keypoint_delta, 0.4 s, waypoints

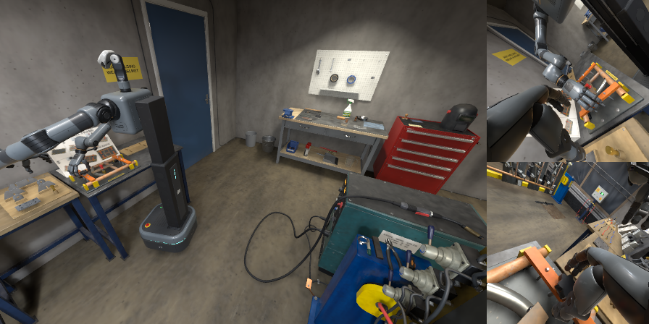R -1141 778 1064, -1 100 1, -20 1 -98, 66, tips 17 6 124, 27 88 125, 6 88 125, -16 88 121. L -1222 628 910, -18 94 29, -35 21 -91, 80, tips 17 1 124, 28 -95 125, 6 -95 125, -17 -95 121. Base. Camera 822, 2 53 85, 100 -3 0

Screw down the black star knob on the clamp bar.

R500498501456499503543501499t500499500i500500500m500500500r500500500 L500500500501499501501499501
